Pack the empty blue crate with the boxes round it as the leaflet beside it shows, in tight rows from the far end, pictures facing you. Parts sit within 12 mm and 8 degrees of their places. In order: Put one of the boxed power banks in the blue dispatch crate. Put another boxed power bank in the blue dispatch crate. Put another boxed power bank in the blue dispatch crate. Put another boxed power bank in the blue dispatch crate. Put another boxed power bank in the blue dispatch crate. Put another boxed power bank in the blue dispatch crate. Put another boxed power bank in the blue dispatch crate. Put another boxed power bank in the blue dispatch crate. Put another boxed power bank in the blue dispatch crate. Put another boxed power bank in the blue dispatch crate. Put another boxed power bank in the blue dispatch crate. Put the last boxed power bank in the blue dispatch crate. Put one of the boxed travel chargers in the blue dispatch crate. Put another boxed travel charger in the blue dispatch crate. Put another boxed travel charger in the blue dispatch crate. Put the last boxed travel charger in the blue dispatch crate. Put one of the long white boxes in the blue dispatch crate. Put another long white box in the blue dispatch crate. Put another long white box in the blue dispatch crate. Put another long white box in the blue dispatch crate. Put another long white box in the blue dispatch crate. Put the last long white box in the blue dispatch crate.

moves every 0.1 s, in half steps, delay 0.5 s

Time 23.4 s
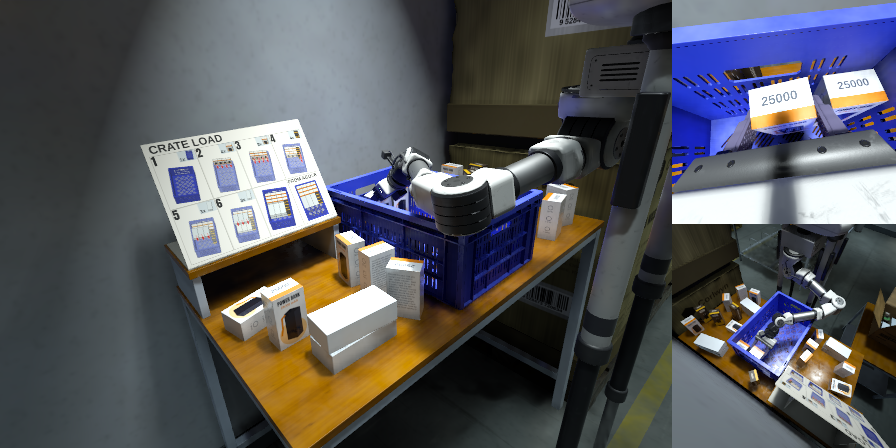C522 R521596525462566565577484561071e546555396

hold
hold
hold
R499476498
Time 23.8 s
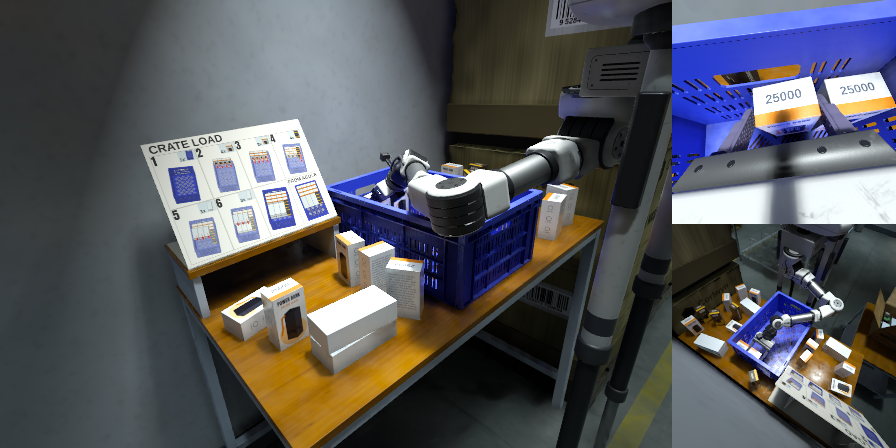C522 R520597527462566565577484561078e545556399

R496450497
R496432497
R495428496e495446496
R496414497e496436500
R500398496
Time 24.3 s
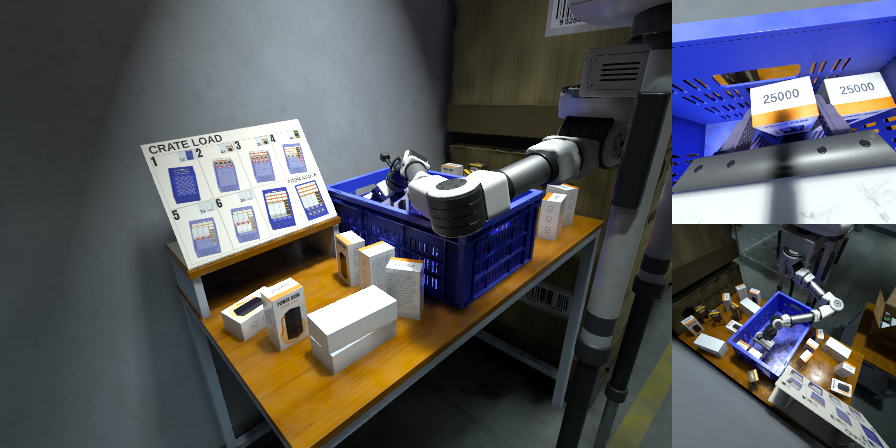C522 R520597527462566565577484562076e545556398

R505392475492504497500
R511400447479506495494
R519434409471508492500
R526474379467508488500
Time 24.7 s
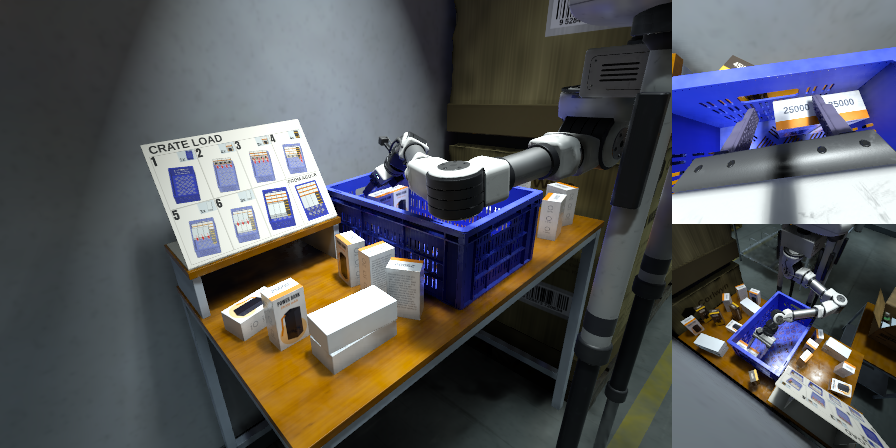C522 R519583526462566565577484562076e545548398

R521500361463510485500
R511506359461512484500
R481508366459512485500
R449508373458512483500
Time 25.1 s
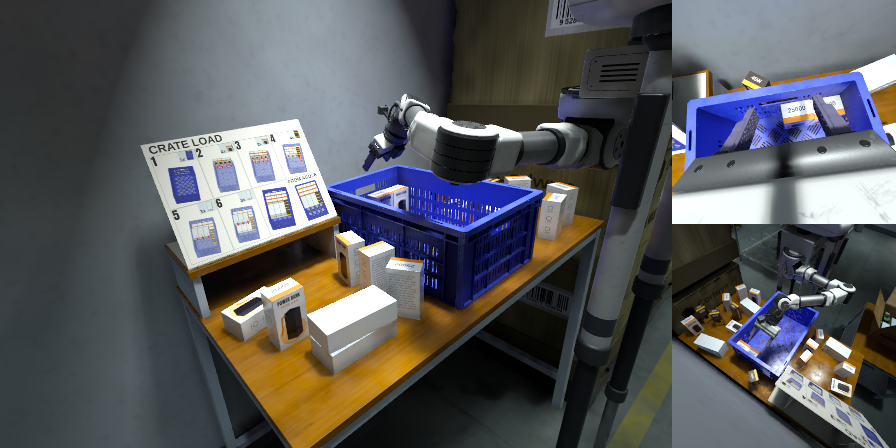C522 R521562519465572560578488561076e546531395

R425506383460514482500
R412508390461514482500
R409516396464512482500
R412532403467510483500
